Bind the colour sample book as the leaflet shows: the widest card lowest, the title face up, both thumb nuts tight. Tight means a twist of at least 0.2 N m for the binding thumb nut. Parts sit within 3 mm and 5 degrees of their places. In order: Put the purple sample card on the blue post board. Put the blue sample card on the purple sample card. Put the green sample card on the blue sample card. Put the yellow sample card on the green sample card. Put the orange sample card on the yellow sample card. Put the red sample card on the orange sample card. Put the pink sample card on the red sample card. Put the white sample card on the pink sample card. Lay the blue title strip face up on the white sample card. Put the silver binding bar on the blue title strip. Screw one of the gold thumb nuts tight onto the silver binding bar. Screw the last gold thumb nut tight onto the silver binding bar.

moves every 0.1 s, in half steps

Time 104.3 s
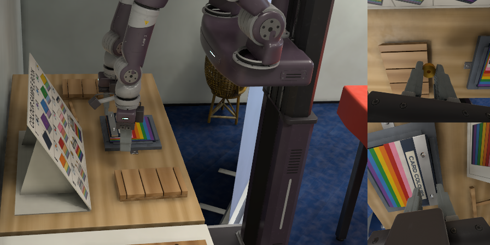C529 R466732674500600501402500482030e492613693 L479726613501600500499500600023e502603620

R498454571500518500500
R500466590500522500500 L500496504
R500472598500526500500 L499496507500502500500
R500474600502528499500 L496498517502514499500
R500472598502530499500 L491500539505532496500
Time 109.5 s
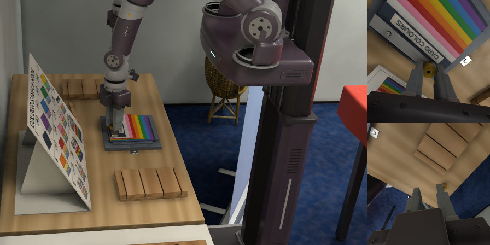C529 R464710745500600500417500555030e494590741 L467736658499600500563501422023e495615653

L502498499500608500500
L502498499500608500500
L502498499500606500500
L502498499500606500500
L502498499500606500500
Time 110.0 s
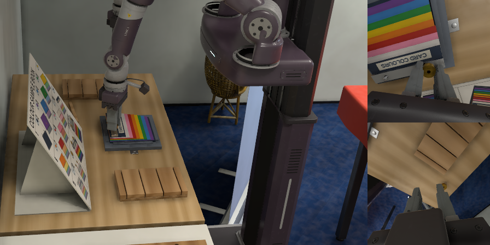C529 R464710745500600500417500555030e494589741 L467736658499600500476500403023e495615653

L502498499500608500500
L502498499500608500500
L502498499500608500500
L502498499500606500500
L502498499500608500500
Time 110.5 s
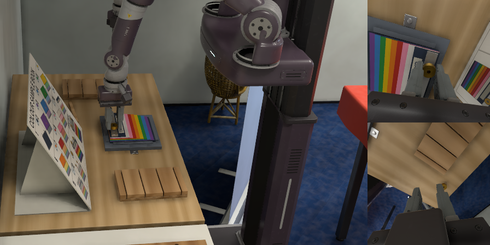C529 R464710745500600500417500555030e494589741 L467736658499600500404499470023e495615653

L502498499500608500500
L502498499500606500500
L504498498500608500500
L504498498498608501500
L504498498498608501500
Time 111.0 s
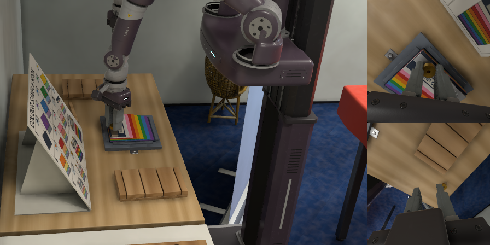C529 R464710745500600500417500555030e494589741 L467736658499600500433499574023e495615653

L502498499500608500500
L502498499500600500500
L502498499500560500500
L504498498500520500500
hold
